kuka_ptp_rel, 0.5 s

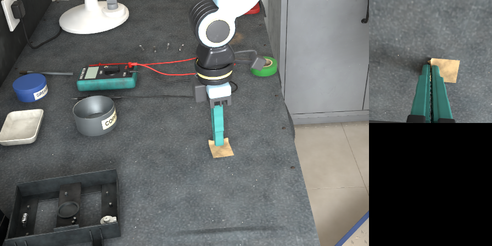R joints 23 23 -6 116 4 41 2, 566 -345 13, 1 0 -100, 55 83 0, 1. Torso joints 517. Camera 1116 213 618, -52 -62 -58, -72 69 -9

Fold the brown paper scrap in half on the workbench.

PTP_REL {A1 -13.44, A2 -0.52, A3 -6.64, A4 -3.08, A5 -15.10, A6 7.48, A7 17.75}
GRIP(0.3)
